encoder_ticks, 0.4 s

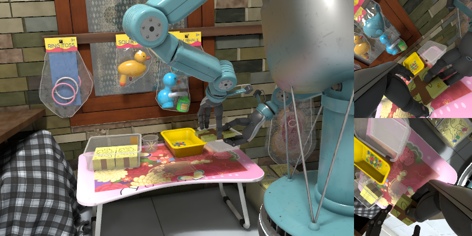R joints 30 0 -72 70 31 -22 147, 331 221 395, 12 99 -1, 0 -1 -100, 7, tips 15 35 124, 21 57 125, 4 57 125. L joints 20 65 -74 127 -32 -65 103, 325 266 415, 0 0 -100, -100 -9 0, 83, tips 14 3 124, 21 -96 125, 4 -96 125. Torso joints 23. Camera -729 704 807, 91 -28 -29, -30 -95 -4
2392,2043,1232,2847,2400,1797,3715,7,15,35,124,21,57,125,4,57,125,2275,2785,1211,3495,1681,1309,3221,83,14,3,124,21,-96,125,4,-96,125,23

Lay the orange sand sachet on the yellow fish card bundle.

2392,2043,1231,2847,2401,1798,3715,0,17,53,117,20,44,121,4,51,122,2269,2819,1220,3557,1696,1284,3206,83,15,3,124,22,-96,125,4,-96,125,23
